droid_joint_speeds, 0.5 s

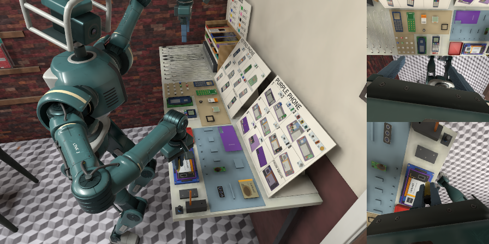R joints 89 56 -89 118 -91 90 -74, 397 -216 100, 0 0 -100, -68 -73 0, 13. L joints 155 45 -123 93 -47 106 -139, 381 263 401, 0 0 -100, 0 -100 0, 110. Torso joints 387. Base. Camera 488 -760 776, -9 75 -65, 99 11 -2

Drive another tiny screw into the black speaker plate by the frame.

[-0.02, 0.00, 0.01, 0.00, -0.01, 0.00, -2.13, 1.00, 0.00, 0.00, 0.00, 0.00, 0.00, 0.00, 0.00, 0.00, 0.000, 0.000, 0.000, 0.000]
